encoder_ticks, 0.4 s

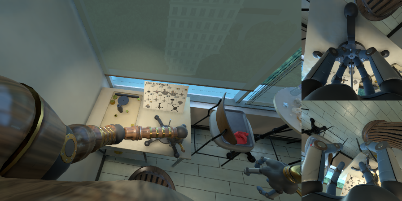R joints 107 89 -128 135 60 -65 -55, 304 -501 1283, 0 0 -100, 0 100 0, 80, tips 0 -50 179, 50 0 179, 0 50 179, -50 0 179. L joints 25 23 -96 78 15 -80 65, 457 -49 971, 10 12 -99, -99 5 -10, 18, tips 0 18 179, 19 0 179, 0 -20 179, -19 0 179. Torso joints 821. Base. Camera 100 15 2052, 52 17 -84, 31 -95 0
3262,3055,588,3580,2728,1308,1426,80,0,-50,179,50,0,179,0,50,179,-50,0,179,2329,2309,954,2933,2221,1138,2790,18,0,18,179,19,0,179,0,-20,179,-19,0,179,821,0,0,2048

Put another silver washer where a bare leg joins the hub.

3264,3056,587,3580,2729,1310,1424,79,0,-50,179,50,0,179,0,50,179,-50,0,179,2337,2313,954,2914,2221,1167,2777,4,0,12,176,10,2,174,1,-10,174,-11,-1,175,821,0,0,2048
